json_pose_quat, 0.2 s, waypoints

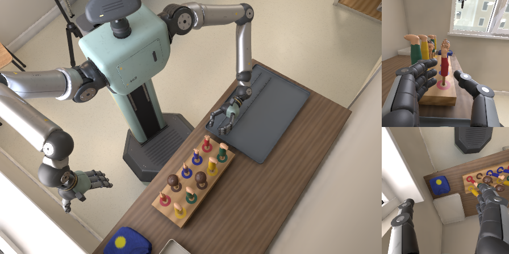R 431 -440 462, 0 0 -100, 0 100 0, 126, tips 0 -75 145, 23 74 147, 0 74 147, -23 74 147. L 417 144 140, 23 -97 1, -97 -23 -1, 34, tips 0 27 145, 23 -25 147, 0 -25 146, -23 -25 146. Base. Camera 882 -292 1454, -37 24 -90, 64 76 -6
{"right": {"position": [0.431, -0.440, 0.462], "rotation": [0.001, 0.000, -1.000, 0.000], "gripper": 0.126, "thumb": [0.000, -0.075, 0.145], "index": [0.023, 0.074, 0.147], "middle": [0.000, 0.074, 0.147], "ring": [-0.023, 0.074, 0.147]}, "left": {"position": [0.417, 0.144, 0.140], "rotation": [0.439, 0.549, -0.441, 0.558], "gripper": 0.034, "thumb": [0.000, 0.027, 0.145], "index": [0.023, -0.025, 0.147], "middle": [0.000, -0.025, 0.146], "ring": [-0.023, -0.025, 0.146]}, "base": [0.000, 0.000, 0.000]}

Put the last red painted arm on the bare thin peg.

{"right": {"position": [0.431, -0.440, 0.463]}, "left": {"position": [0.411, 0.172, 0.165], "rotation": [0.440, 0.548, -0.441, 0.558], "middle": [0.000, -0.024, 0.146]}}
